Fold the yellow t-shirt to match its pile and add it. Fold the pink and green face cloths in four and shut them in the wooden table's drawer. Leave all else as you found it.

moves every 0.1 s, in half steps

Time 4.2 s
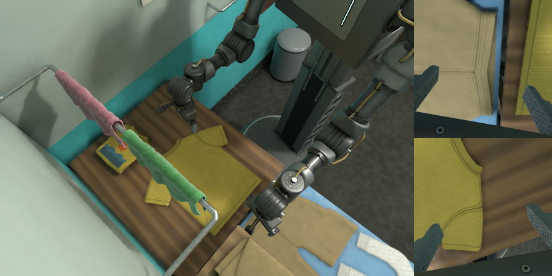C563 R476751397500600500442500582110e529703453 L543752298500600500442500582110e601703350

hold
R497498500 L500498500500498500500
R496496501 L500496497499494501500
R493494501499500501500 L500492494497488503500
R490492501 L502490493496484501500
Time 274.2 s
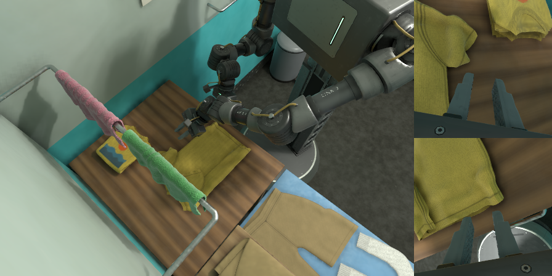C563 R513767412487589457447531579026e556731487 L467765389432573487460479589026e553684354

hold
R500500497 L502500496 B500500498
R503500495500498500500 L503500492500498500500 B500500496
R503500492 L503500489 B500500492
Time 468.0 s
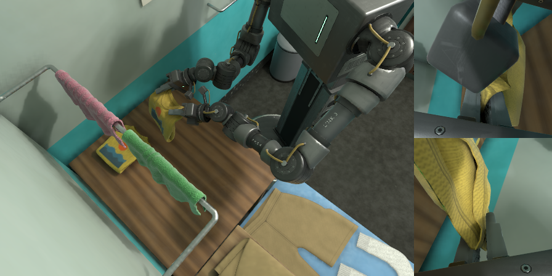C563 R446731422413547490456414475009e541728471 L460731397411537527544586525007e561692324

B530499462
R504496499 B518499477
L507496499
R509494498 L509494498
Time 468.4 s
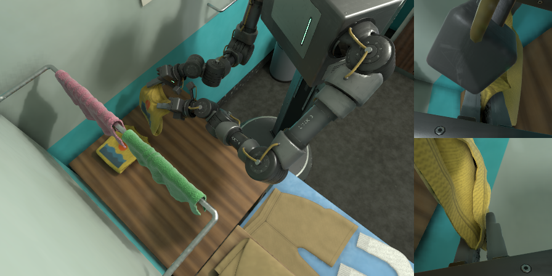C563 R439732428412547495455414478009e535728473 L451731403413537532545586522007e544692324

hold
hold
hold
hold
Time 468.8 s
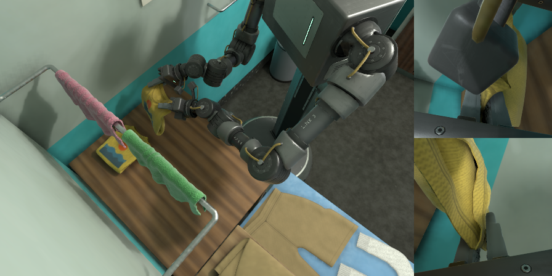C563 R439731428412547495455414478009e536728472 L452731403413537532545586522007e544692324

hold
hold
hold
hold
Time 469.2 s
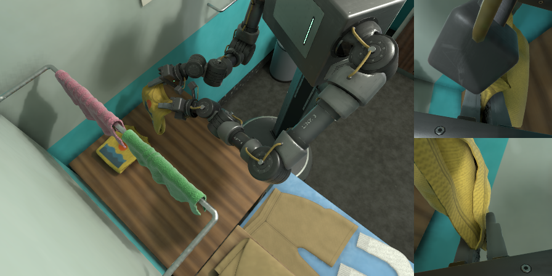C563 R440731428412547495455414478009e535728472 L452731403413537532545586522007e544692324

hold
hold
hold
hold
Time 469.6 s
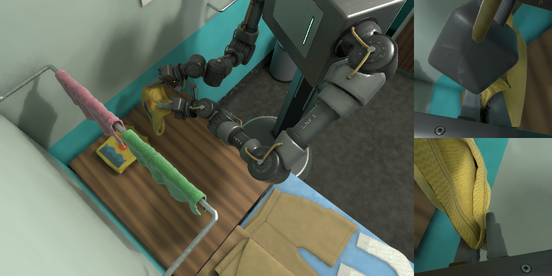C563 R440731428412547495455414478009e536728472 L452731403413537532545586522007e544692324

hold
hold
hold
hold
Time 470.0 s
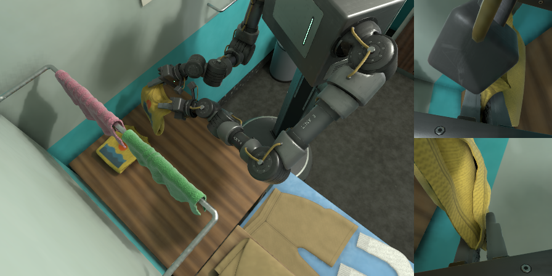C563 R440731428412547495455414478009e536728472 L452731403413537532545586522007e544692324

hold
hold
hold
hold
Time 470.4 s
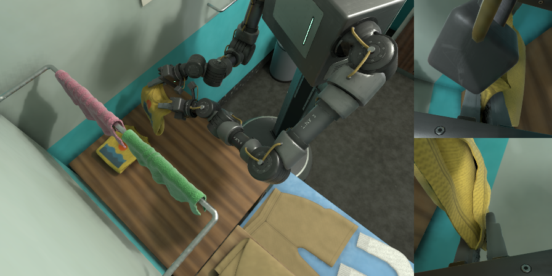C563 R440731428412547495455414478009e536728472 L452731403413537532545586522007e544692324

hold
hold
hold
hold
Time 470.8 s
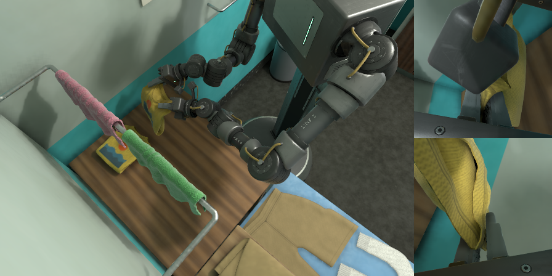C563 R440731428412547495455414478009e536728472 L452731403413537532545586522007e544692324

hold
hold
R489500491500496500500 L493498493500496500500
R480498483500494500500 L485498486500494500500
R474498480500492500500 L480500483500494500500
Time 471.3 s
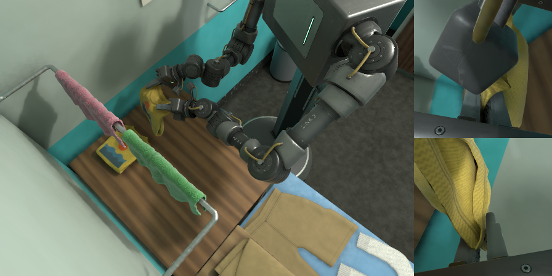C563 R437731425412547493456414477009e534728472 L450730401412537530544587524007e544692324

R473500479500492500500 L480500483500492500500
R473500476500492500500 L481498482500492500500
R473498476499492499500 L481498482499492499500
R474500477499492499500 L480498481499492499500
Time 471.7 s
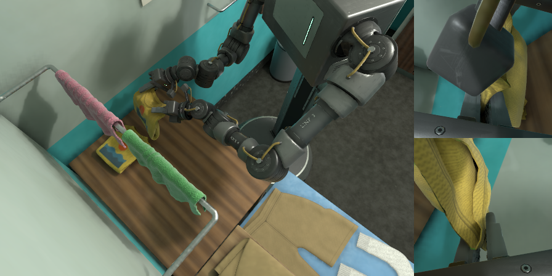C563 R431731421413547488457414474009e529727472 L446730397411537525543586526007e543692325

R473500479500492500500 L478500482500492500500
R471500477500492500500 L477500480500492500500
R471498477499492501500 L477500480500492500500
R471498477499492501500 L477498480500492500500
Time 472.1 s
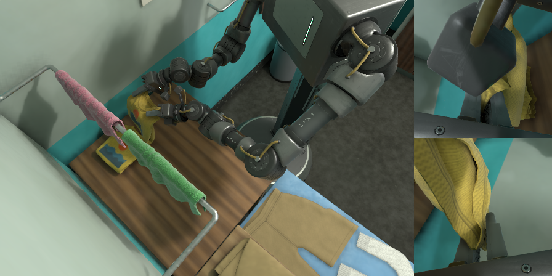C563 R425731416413547483459413472009e524725472 L441730393409537519542586528007e542692327

R470500476500492500500 L477498480500492500500
R472500474500492500500 L476500479500492500500e488492505
R469500474500492500500 L474500480500494500500
R466500474500492497500 L473500479500494500500
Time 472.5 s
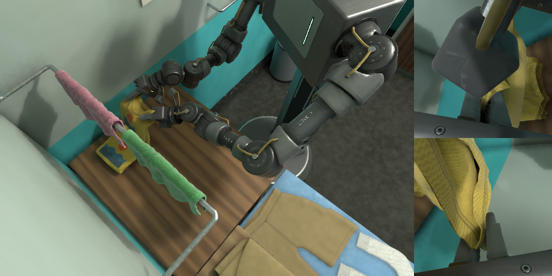C563 R418731410415547478460413469009e520723471 L435730389408537515540586531007e540691328

R465500473500492497500 L471502477499492499500
R467500473500494500500 L471502477500492497500
R467500473500494500500 L470500479501494499500
R465500473500492500500 L470500479500494500500
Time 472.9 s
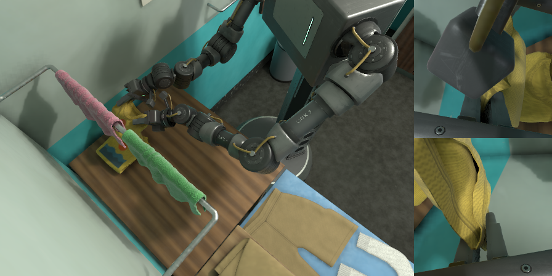C563 R410731405416548474461414467009e514719467 L429731384408538510539586533007e538690331

R465502473501492499500 L471502477500492500500
R465502473500492500500 L471500477501492499500
R467500473500492500500 L471500477501492499500
R472500474501492499500 L473502479500492500500
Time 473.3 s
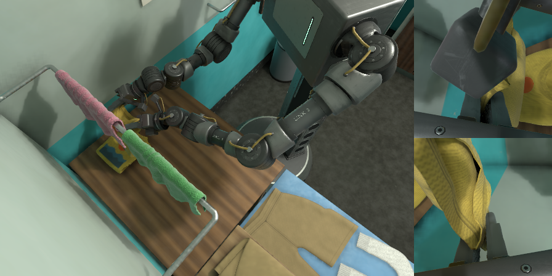C563 R403732399418548469463414465009e508715464 L422731379408538505538586535007e536689334

R473500476501494499500 L476502479500494500500
R474502477 L476500479501496499500
R474502477500496500500 L478502479501496499500
R477502478501496499500 L480504481
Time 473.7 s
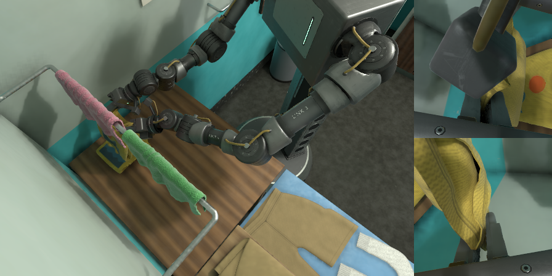C563 R397732394419549467464414463009e503709460 L417732375408539502537585537007e533689337

R478502479 L481502482501498499500
R478502479501498499500 L481500482501498499500
R477502480 L481502482501496499500
R478500482501498499500 L481504482
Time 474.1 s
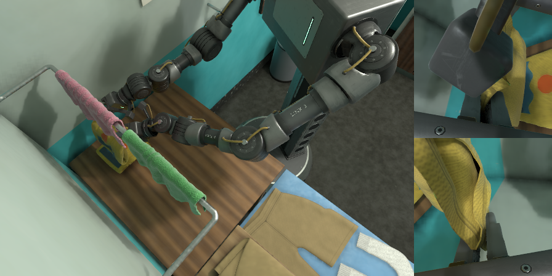C563 R392733389420550466463415462009e498703455 L413732371408539501537585539007e532688339

R481502482501496499500 L482502483501498499500
R483504481 L482502483501498499500
R481502482501498499500 L482502483501498499500
R482502483501498499500 L484502482501498499500
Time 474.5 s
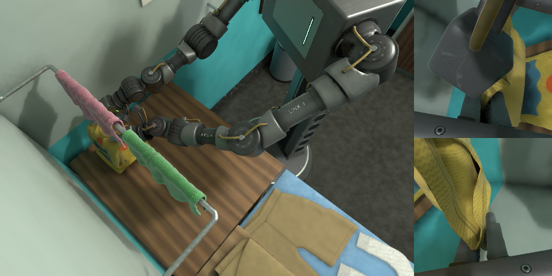C563 R388734385421550465464416460009e494695451 L409733367408540500537584540007e529687342

R487502485501498499500 L487502485501498499500
R493502490 L492502491
L497500497500498500500
hold
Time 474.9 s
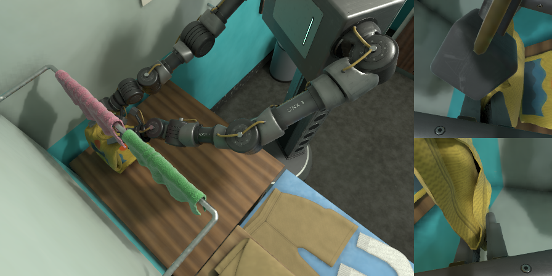C563 R387734384422551465463416460009e491689448 L407733365409541499537584541007e528686344

hold
hold
hold
hold
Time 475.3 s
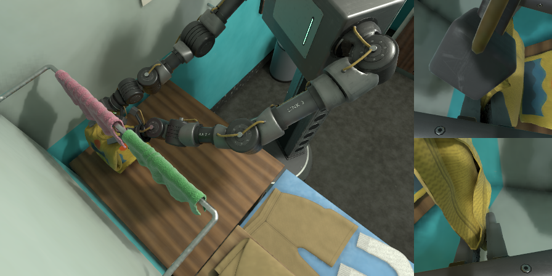C563 R387734384421551465463416460009e491689448 L407733365409541499537584541007e528686344

hold
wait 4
R500498500
Re501512501 L500498500e498498491
Re504526504 Le498504486
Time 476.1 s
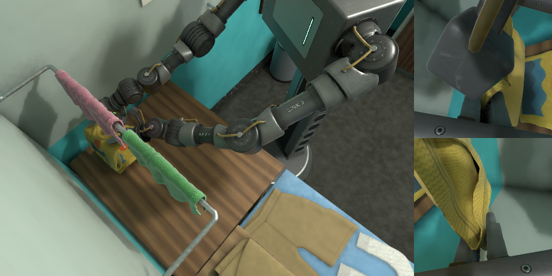C563 R386734384421551465464416460009e491689448 L407733365409540499537584541007e528686344

R501500501e504538507 Le500512482
Re504540507 Le500516482
Re503538506 Le500518482
R500500500e500530503 L500500500e501516486
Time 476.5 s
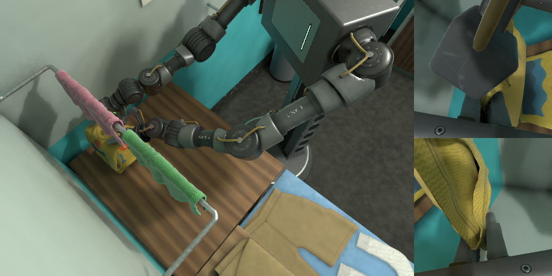C563 R387734384421551465463416460009e492698449 L407733365409541499537584541007e528689340

Re500518500 Le500510492
hold
hold
hold
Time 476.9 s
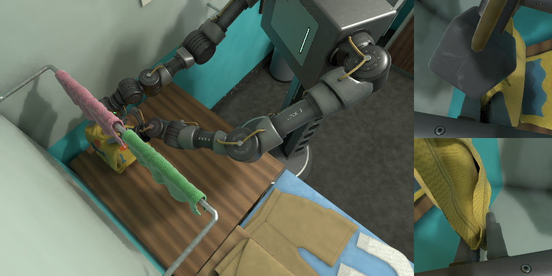C563 R386734384421551465463416460009e492700449 L407733365409541499537584541007e528690339

hold
hold
R495504494 L497504494
R491508487 L492508488
R489510485 L489512488
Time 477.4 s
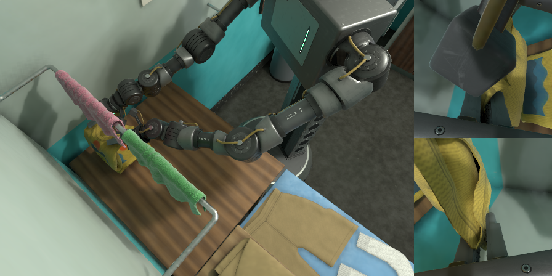C563 R385735382421551465464416460009e491697447 L407734364409541499537584541007e527690340

R491514490 L491514490
R495514494501498499500 L495514494
R499514496 L499516496
R501518499 L503520500
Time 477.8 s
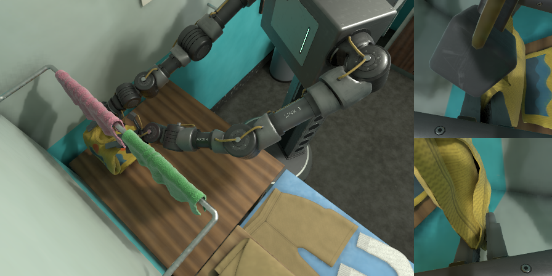C563 R384738381422551464464416459009e488689444 L405737362409541499537584541007e527691343

R504522502500500497500 L503522503
R505522506 L505522506501502499500
R505522509501500499500 L507522507503500497500
R508522509503500497500e501516513 L507520507
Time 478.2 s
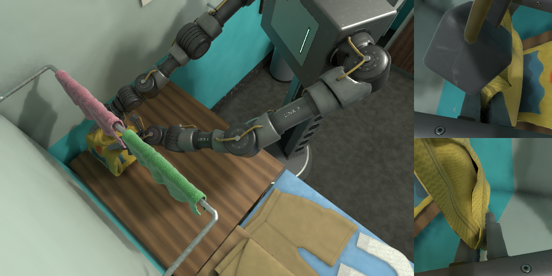C563 R385743382423553465462417459009e487686442 L406742363409541500538583541007e527693345

R508516509e505532520 L508518509501500499500
R511516512e510546526 L512516511
R511516515501500499500e513550529 L512516513503500497500
R512514516e513548529 L513514515
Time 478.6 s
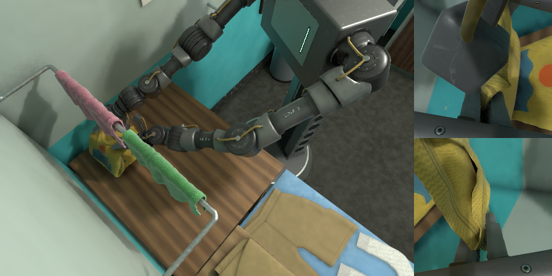C563 R387746384423554465461418458009e489694447 L408746366409542500538582542007e528695346

R515512516503500500500 L515510516
R516510518501500499500 L516508518501500499500
R517508519501500499500 L518508517
R514504512 L512504511501500499500
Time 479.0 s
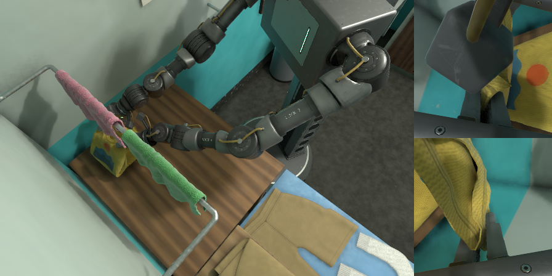C563 R390749388424555466460419457009e492704454 L411748369410543500539581543007e530697345

L504502504
hold
hold
hold
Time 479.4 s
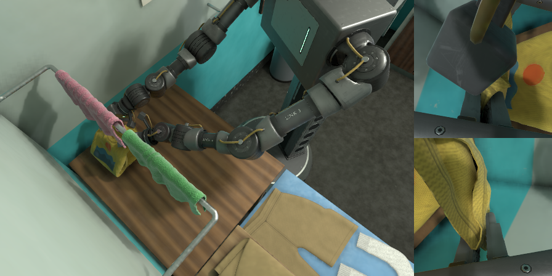C563 R391749388424555466461419457009e493705454 L412748370410544500540581543007e530698345

L501498501
hold
R500500500501500499500
hold
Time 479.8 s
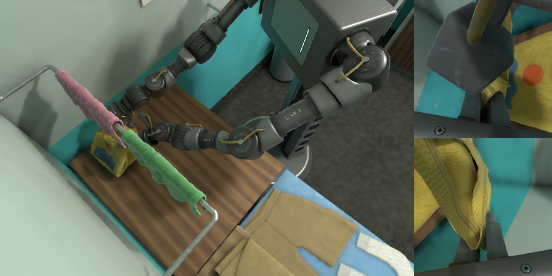C563 R391749388424556467460419456009e493705454 L412748370410544500539581543007e530698344

hold
hold
R500498500
hold
R505504506 L505504506
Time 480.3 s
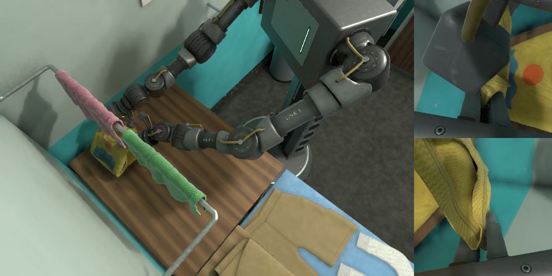C563 R391749388424556466460419456009e492704454 L412748370410544500539581543007e530698344

R512512513 L511512512
R513516518 L515516516
R513518518 L515516519
R513518518 L515518516
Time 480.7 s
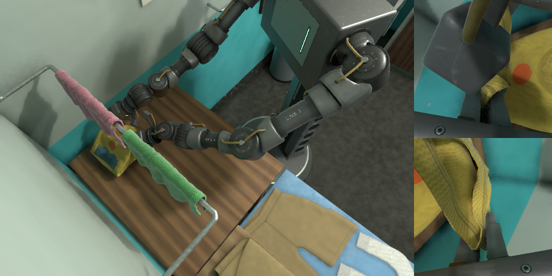C563 R394752392424556467460419456009e495709458 L415752373410544500539581543007e532700345

R515520516 L515520516
R513518515 L515520516
R513520515 L515518516
R515520516 L515520516
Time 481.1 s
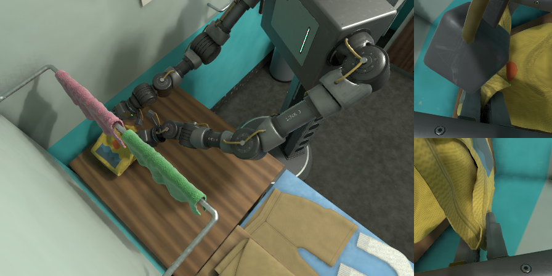C563 R397757395424556467460419456009e497714461 L418756376410544500540581543007e533703346

R515522516 L513522515
R515524516499500501500 L513524515
R513524515 L513526515499500501500
R512524513 L513524515
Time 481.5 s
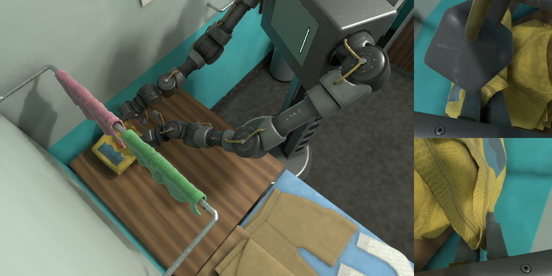C563 R399761398424555466461419457009e500718465 L421761380410543500539582543007e535706349

R511522512499500501500 L511522512
R509520510 L508518509499500501500
R508518509 L508518509
R505516506500500503500 L505516506499500501500
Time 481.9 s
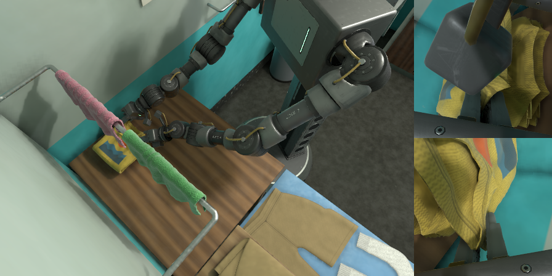C563 R401766400423554466461418458009e502720467 L422765382409542500538582542007e536708352

R504514504 L505514503499500501500
R503510503499500501500 L503508503
L501502501
hold
hold
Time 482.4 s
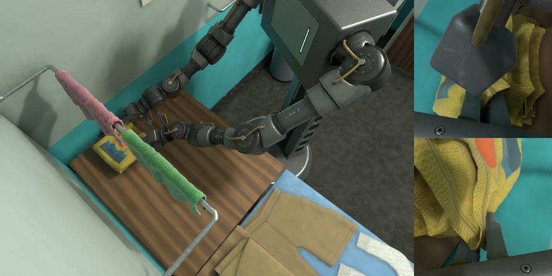C563 R402767401422553465462417458009e503721467 L423767382409542500538583541007e536709354

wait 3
R500498500500500500516 L500500500499500501518
L500502500
R501500499499500501500
hold
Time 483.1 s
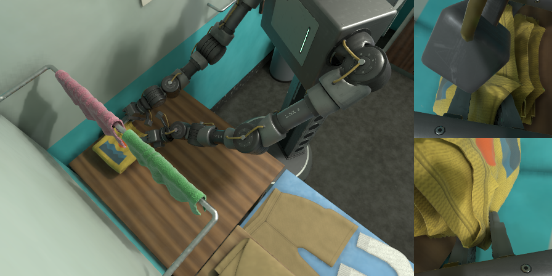C563 R402767400422552465463417459024e503721467 L423767382409541499537583541025e536710354

R503500500499500501500 L500500500499500501500
R503500503 L503500500
R505502506 L505502503499500501500
R508502509499500501500 L508502506
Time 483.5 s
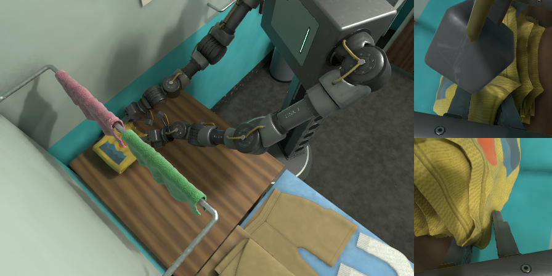C563 R402767401422552465463416459025e504722468 L423767382409541499537584540025e537710355

R512502513 L513502515
R516500518 L517502519499500501500e504504496
R522502521 L520502522e506504497
R523502522499500501500 L521500524e507506499
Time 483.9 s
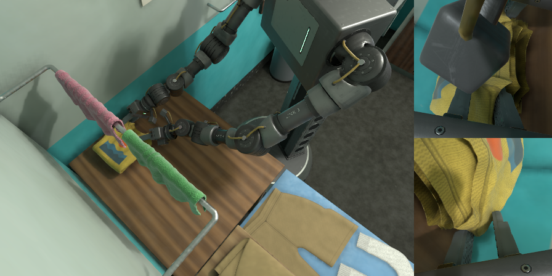C563 R406768404422551464464416460025e507725473 L427768386408540499536585539025e538711354

R521502524 L521500524e507510499
R522500521 L520500522499500501500e507510499
R519500521 L520502519e507508499
R519500518 L519500518
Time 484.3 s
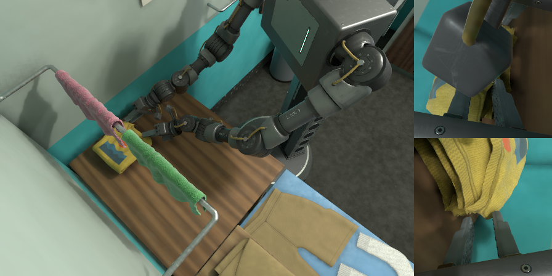C563 R410768409421550464464416460025e512729479 L431768391408539498536585539025e539713354

R518498517 L518500517
R518500517 L518498517
R516498518 L518498517
R519498518 L518498517
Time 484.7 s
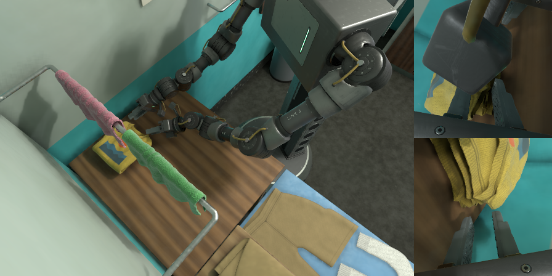C563 R414768413421550464464416460025e515732483 L435768394408539498536585539025e541714353

R519496515 L520498517
R519496515 L520496517
R521492514 L520490517503500500500
R523486514501500499500 L521484514
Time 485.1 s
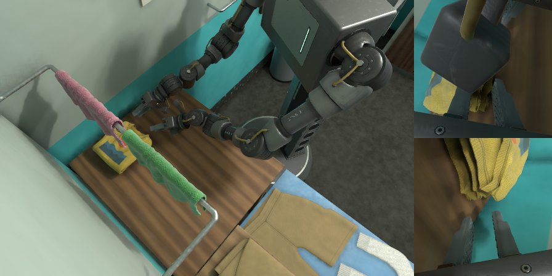C563 R418767416421550464464415460025e519734488 L439767398408539499536585539025e542715352

R525476513e521510514 L525476510501500499500
R525466510503500497500 L528468510503500497500
R529460509 L529460509503500497500
R528460507 L528460507
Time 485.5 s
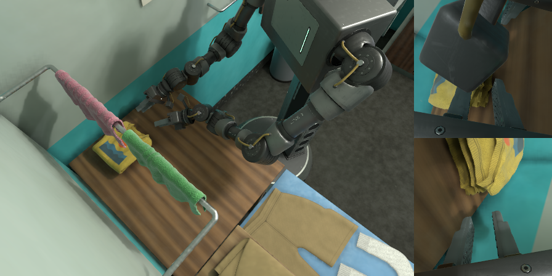C563 R424760418422552465463417459025e522736491 L445760400409541499537583541025e544715347

R518476505501500499500 L517474504
R506490500 L505492503e496494493
hold
hold
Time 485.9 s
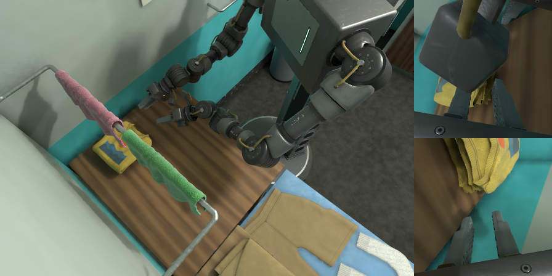C563 R426757419423553465462417458025e523736492 L447757401409541500537583541025e544714345

hold
hold
R500496500 L500496500
R500486500e501486499 L500486500e500486500
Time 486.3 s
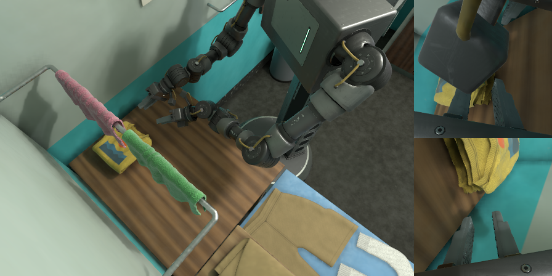C563 R426757419423553465462417458025e523736492 L447757401409541499537583541025e544713345

R500472500e501470499 L499472499e500470500
R500460500e501458499 L500458500e500458500
R503450500e499456499 L503450500e500454497
R501446501e497456500 L503446500e499454496
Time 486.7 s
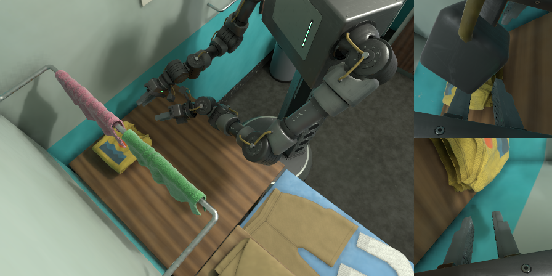C563 R426749419423553465462417459025e523729492 L447748400409541499537583541025e543706344

R500452500e497458500 L500452500e500456497
R500458500e499458499 L499458501e500460500
R500460500e500458500 L500460500e500458500
R500460500e500458500 L500460500e500458500
